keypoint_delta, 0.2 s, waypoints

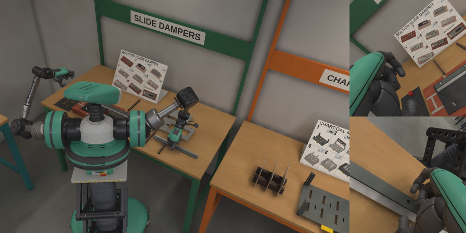R 113 1388 1292, -1 100 0, -47 0 -88, 28, tips 17 17 106, 17 77 107, 6 44 74, -10 41 65, -22 40 58. L -579 1082 1509, 20 94 28, -52 34 -78, 28, tips 16 -17 107, 16 -77 108, 6 -43 74, -10 -40 66, -22 -39 59. Base. Camera 1397, 5 66 75, 100 -8 0

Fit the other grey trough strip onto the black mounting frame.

R500501500498501496502501504t500500500i500500500m500500500r500500500l501500501 L500500500497502497502499504t500500500i500500500m500499499r500500500l500500500 B500500500
